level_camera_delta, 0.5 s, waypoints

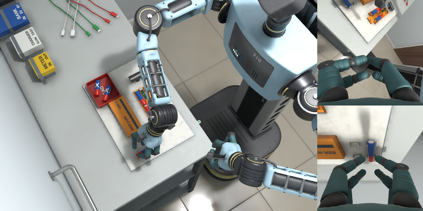R -70 1276 379, -34 92 -20, 52 0 -86, 20, tips 18 -18 131, 19 18 131, -19 18 131, -19 -18 131. L 177 1203 365, -33 76 56, 23 -52 83, 0, tips 1 -1 132, 19 -13 106, -19 -12 106, -19 12 105. Base. Camera 1340, -1 92 39, 100 1 0

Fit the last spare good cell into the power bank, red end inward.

R496527496499501502501t500499500i500500500m500501500r500499500 L500500500t500499500i500500500m500500500r500500500
